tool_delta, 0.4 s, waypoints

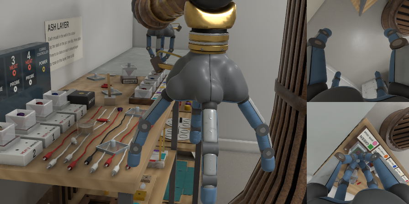R 37 292 1774, -3 100 -2, -16 -2 -99, 9, tips 0 -14 178, 14 0 178, 0 14 178, -14 0 178. L 85 260 569, 0 100 0, 2 0 100, 195, tips 0 110 179, 110 0 179, 0 -110 179, -110 0 179. Camera 399, 1 27 96, 100 -3 0

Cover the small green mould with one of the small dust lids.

R507494520491491500491t500507496i489500493m500487492r511500493 L498501499500500500500
